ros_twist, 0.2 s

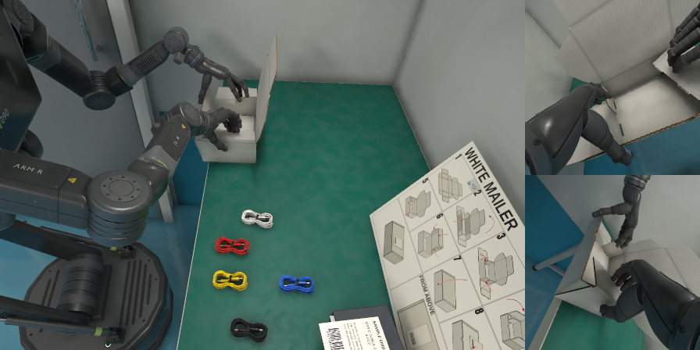R 515 111 871, 47 6 -88, 27 94 21, 51, tips 16 15 124, 18 84 124, 2 78 124, -13 72 121, -27 75 109. L 510 312 868, 12 -21 -97, -99 9 -14, 96, tips 14 22 119, 21 -105 124, 8 -130 117, -13 -107 122, -28 -104 102. Base. Camera 487 -681 1533, 12 69 -71, 99 -13 4

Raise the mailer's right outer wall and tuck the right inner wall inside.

right_twist: {linear: {x: 0.003, y: -0.011, z: -0.035}, angular: {x: -0.41, y: -0.28, z: 0.17}}
right_gripper: {position: 0.037}
right_thumb: {thumb_x: 0.000, thumb_y: 0.000, thumb_z: 0.000}
right_index: {index_x: 0.000, index_y: 0.000, index_z: 0.000}
right_middle: {middle_x: 0.000, middle_y: 0.000, middle_z: 0.000}
right_ring: {ring_x: 0.000, ring_y: 0.000, ring_z: 0.000}
right_little: {little_x: 0.000, little_y: 0.000, little_z: 0.000}
left_twist: {linear: {x: -0.002, y: -0.002, z: 0.002}, angular: {x: 0.00, y: 0.00, z: 0.00}}
left_gripper: {position: 0.096}
left_thumb: {thumb_x: 0.000, thumb_y: 0.000, thumb_z: 0.000}
left_index: {index_x: 0.000, index_y: 0.000, index_z: 0.000}
left_middle: {middle_x: 0.000, middle_y: 0.000, middle_z: 0.000}
left_ring: {ring_x: 0.000, ring_y: 0.000, ring_z: 0.000}
left_little: {little_x: 0.000, little_y: 0.000, little_z: 0.000}
cmd_vel: {linear: {x: 0.000, y: 0.000}, angular: {z: 0.00}}
